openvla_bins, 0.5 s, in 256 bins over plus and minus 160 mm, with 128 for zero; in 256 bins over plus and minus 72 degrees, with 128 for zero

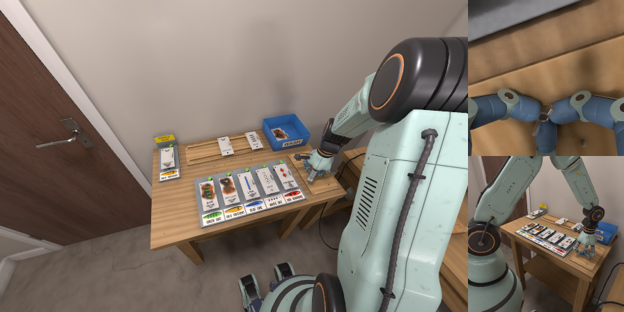R 332 83 748, 0 64 76, 55 -64 54, 8, tips 0 -14 132, 9 6 132, -10 6 132. Base. Head -16 50. Camera 621, 0 -64 -77

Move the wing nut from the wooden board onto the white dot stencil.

128 115 113 128 128 128 0 128 128 128 128 128 128 128 128 128 128 128 128 128 128
